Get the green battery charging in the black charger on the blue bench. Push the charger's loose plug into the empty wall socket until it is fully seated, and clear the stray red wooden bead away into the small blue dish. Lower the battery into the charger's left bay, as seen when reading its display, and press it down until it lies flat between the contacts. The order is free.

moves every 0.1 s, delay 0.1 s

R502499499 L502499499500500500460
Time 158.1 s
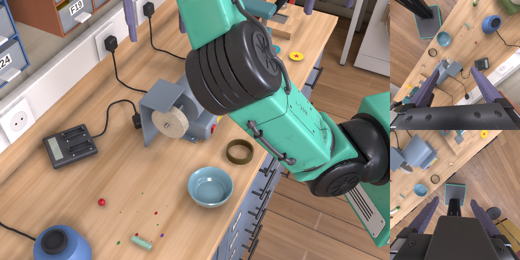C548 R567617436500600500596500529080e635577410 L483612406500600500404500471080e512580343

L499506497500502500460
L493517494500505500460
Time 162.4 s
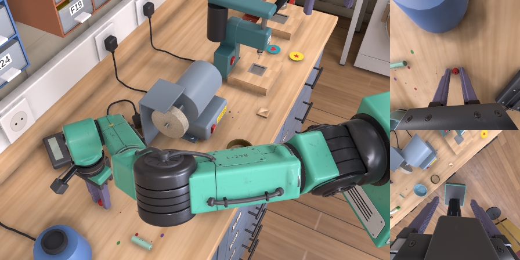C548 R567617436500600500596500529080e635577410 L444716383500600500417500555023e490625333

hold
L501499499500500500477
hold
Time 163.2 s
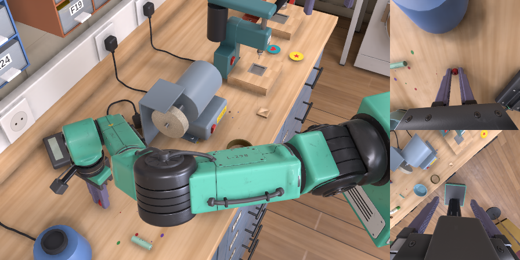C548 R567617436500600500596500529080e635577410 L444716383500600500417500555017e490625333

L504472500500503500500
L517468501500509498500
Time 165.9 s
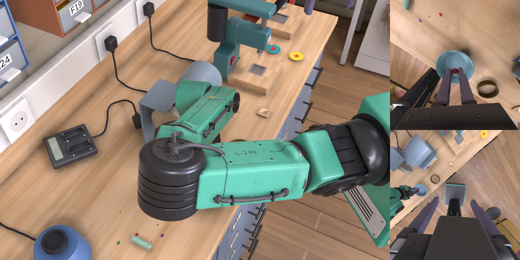C548 R567617435500600500596500529080e634577410 L507705391514598486481516597017e492617331

L502520499
L502510499
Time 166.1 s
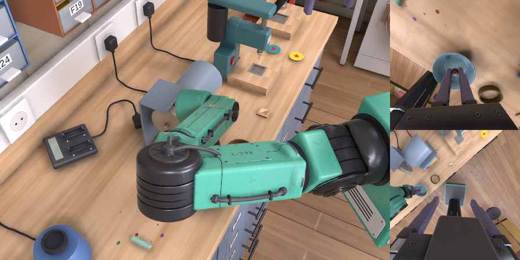C548 R567617436500600500596500529080e634577410 L508711391514598486481516597017e491620332

L502503498
hold
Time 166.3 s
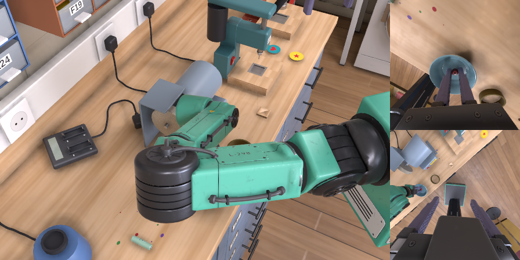C548 R567617436500600500596500529080e634577410 L508714391514598486481516597017e491622332

hold
hold
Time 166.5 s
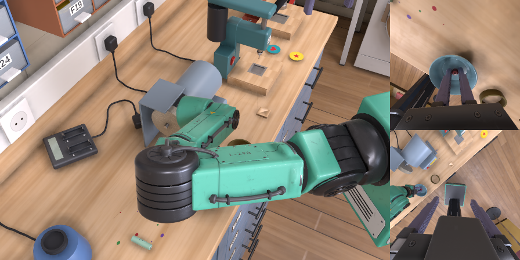C548 R567617435500600500596500529080e634577410 L508714391513598487481516597017e491622332

L501499500500500500511
hold
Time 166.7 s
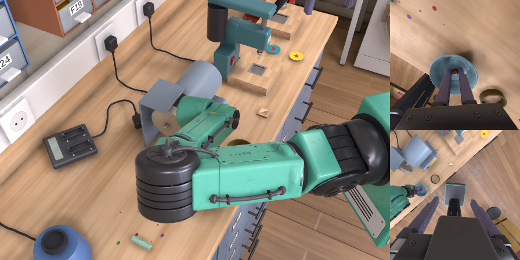C548 R567617436500600500596500529080e634577410 L508714391513598487481516597017e491622332

hold
hold
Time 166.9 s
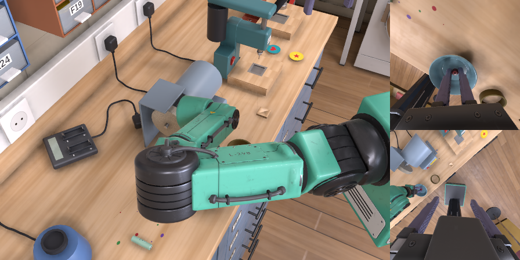C548 R567617436500600500596500529080e634577410 L508714391513598487481516597027e491622332

hold
hold
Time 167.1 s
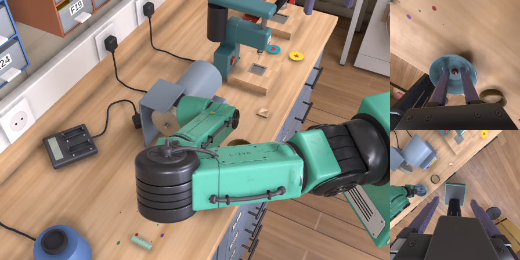C548 R567617436500600500596500529080e634577410 L508714391513598487481516597028e491622332

L500487500500500500505
L497473501500500501500
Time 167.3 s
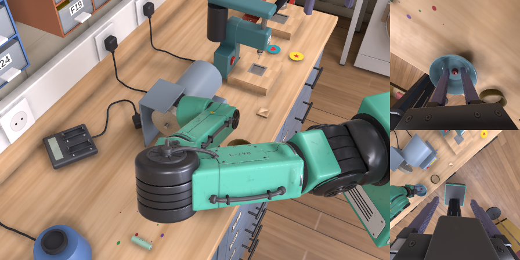C548 R567617436500600500596500529080e634577410 L508713391514598486481516597033e491622332

L486467499500504504500
L474469496501509506500
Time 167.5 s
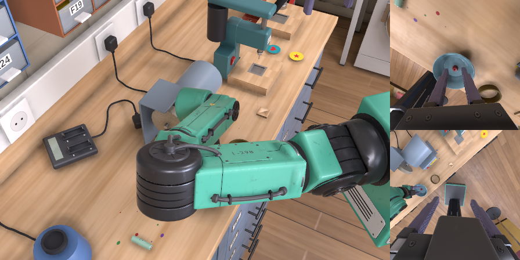C548 R567617436500600500596500529080e634577410 L506707391512598487482515597033e491619331

L462483492502513509500
L453499489502516511500
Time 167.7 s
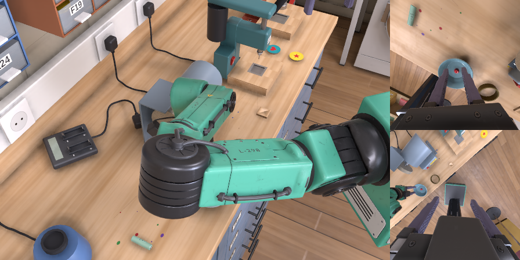C548 R567617436500600500596500529080e634577410 L499701390506599488489513599033e493613329

L450507486503517512500
L451508484504518512500
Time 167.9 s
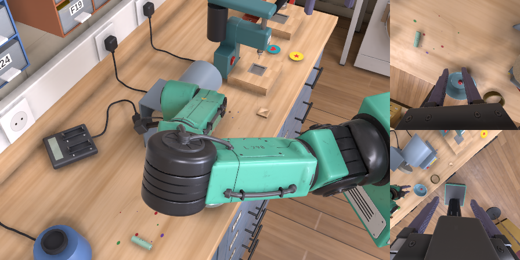C548 R567617435500600500596500529080e634577410 L488702388496599489501511599033e495609328

L455507477505518513500
L460505470507518513500
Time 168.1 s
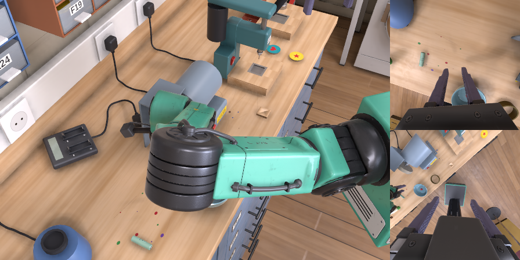C548 R567618436500600500596500529080e634577410 L477704384486599493513509599033e497605327

L471501462508518512500
L482499457508517511500
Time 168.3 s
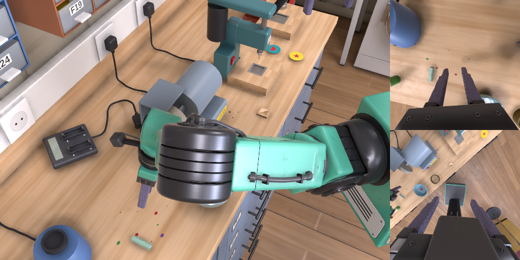C548 R567617436500600500596500529080e634577410 L469705377476597501526505596033e501599324

L492499459507516509500
L499501464506513507500
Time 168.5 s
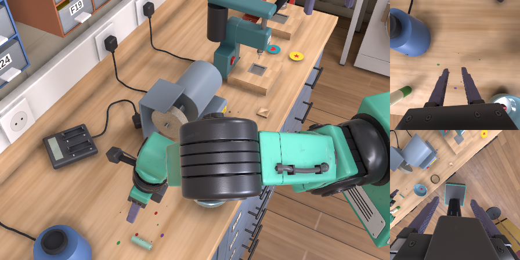C548 R567617435500600500596500529080e635577410 L466705368470595510537503593033e507593320

L505504475504508504500
L507505486
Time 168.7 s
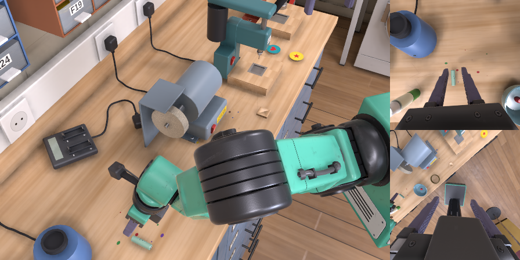C548 R567617435500600500596500529080e634577410 L466705360467593516545501589033e513592314

L505503495500501500500
hold
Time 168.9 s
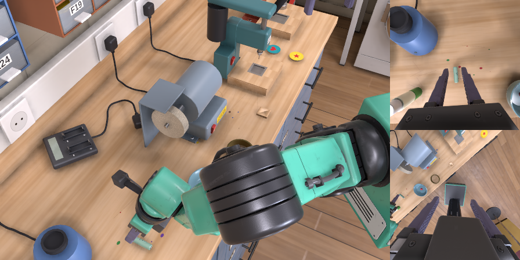C548 R567617435500600500596500529080e634577410 L467706358467593518547500588033e515594310

L502499499
hold
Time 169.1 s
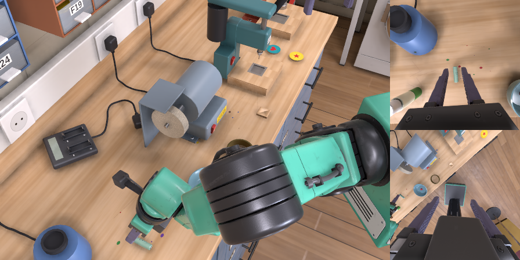C548 R567618436500600500596500529080e634577411 L467707359467593518547500588033e515594310

hold
hold
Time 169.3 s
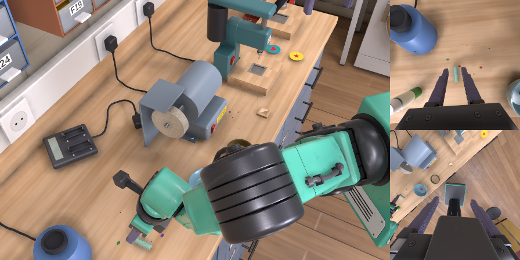C548 R567617436500600500596500529080e634577410 L467706358467593518547500588033e515594310

hold
hold
hold
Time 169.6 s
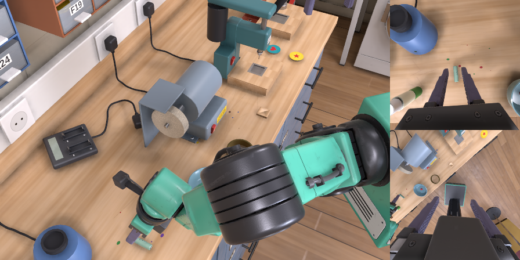C548 R567617435500600500596500529080e634577410 L467706358467593517547500588033e515594310

hold
L503506499
L505512497
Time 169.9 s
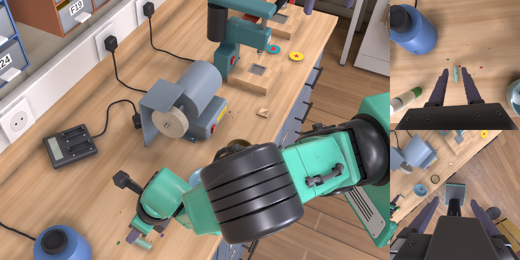C548 R567617436500600500596500529080e634577410 L467707358467593517547500588033e515594310

L507517496
L508518496
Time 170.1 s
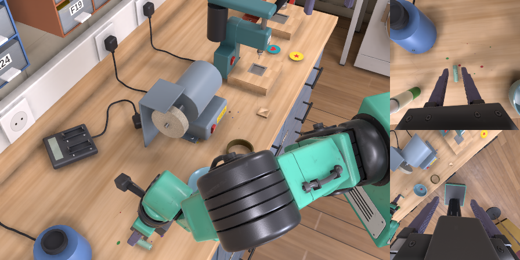C548 R567617436500600500596500529080e634577410 L468709358467593517547500588033e514596308

L506514498
L504508498
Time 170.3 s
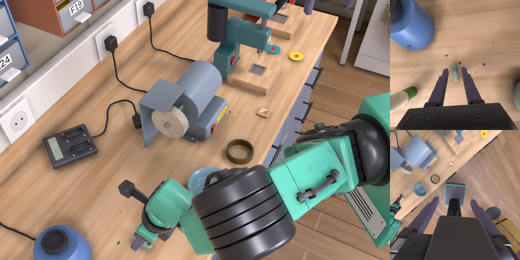C548 R567617435500600500596500529080e634577410 L470714357467593518547500588033e513601306

hold
hold
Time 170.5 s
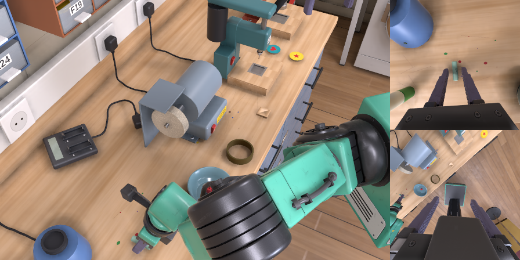C548 R567617435500600500596500529080e634577410 L470716357467593517547500588033e512603305

L502499500
hold
